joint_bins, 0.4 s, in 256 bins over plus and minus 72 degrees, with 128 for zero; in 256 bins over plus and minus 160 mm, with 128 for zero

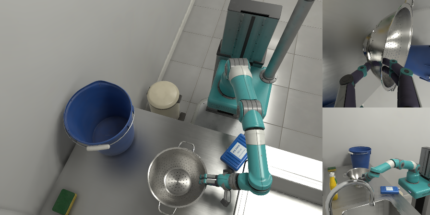R joints -18 62 36 -86 112 65, 601 -6 1015, 12 -76 -64, 10 -63 77, 21, tips 0 -18 123, 10 18 123, -10 18 123. Torso joints 542. Camera 837 -16 2074, -41 -22 -88, -34 94 -8

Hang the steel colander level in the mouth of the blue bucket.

128 128 128 128 128 128 13 128 134 128 128 124 128 128 124 128 128
